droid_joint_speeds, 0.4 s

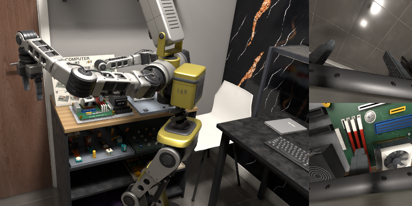R joints 75 28 -86 84 77 -86 95, 490 -121 77, 0 -1 -100, 63 77 -1, 0. L joints 122 68 -102 81 -81 109 -98, 432 444 332, 0 0 -100, -92 38 0, 110. Torso joints 407. Base. Camera -401 1227 798, 34 -84 -41, -91 -40 7

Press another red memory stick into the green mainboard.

[-0.02, -0.01, -0.01, -0.02, -0.02, 0.02, -0.01, 0.99, 0.00, 0.00, 0.00, 0.00, 0.00, 0.00, 0.00, 0.00, 0.000, 0.000, 0.000, 0.000]
